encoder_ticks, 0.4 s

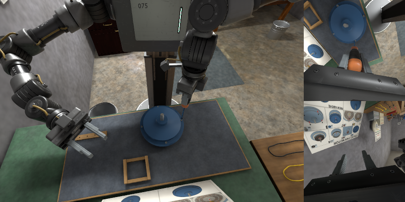R joints 69 58 -83 108 0 12 75, 602 -166 274, 47 88 -6, -88 47 0, 46. L joints 123 14 -109 125 -63 20 -99, 407 102 234, 1 1 -100, -88 48 0, 29. Torso joints 773. Base. Camera 736 9 672, -58 -6 -81, -5 100 -4
2831,2707,1109,3273,2047,2189,2905,46,3448,2211,802,3472,1327,2274,927,29,773,0,0,2048

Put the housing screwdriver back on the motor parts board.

2828,2704,1109,3294,2048,2165,2902,46,3461,2178,813,3318,1285,2351,1202,0,773,0,0,2048
